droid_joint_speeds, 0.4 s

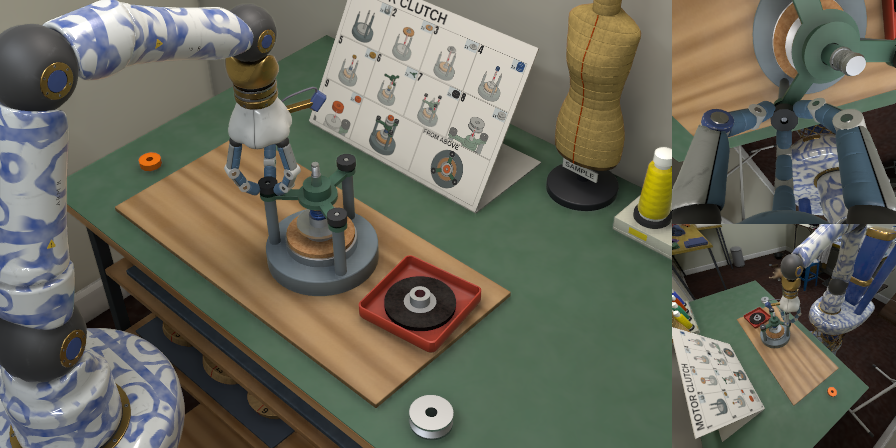R joints -20 12 -15 103 3 65 144, 470 47 956, 1 0 -100, -77 -64 -1, 24, tips 0 -19 146, 18 9 146, -18 10 146. Torso joints 426. Base. Camera -227 -881 1872, 50 56 -66, 71 -70 -5

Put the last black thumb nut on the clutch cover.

[-0.04, 0.00, -0.04, 0.00, 0.01, 0.00, 0.45, 0.80, 0.000, -0.020, 0.006, 0.022, 0.013, 0.008, -0.021, 0.013, 0.007, 0.000, 0.000, 0.000, 0.000]
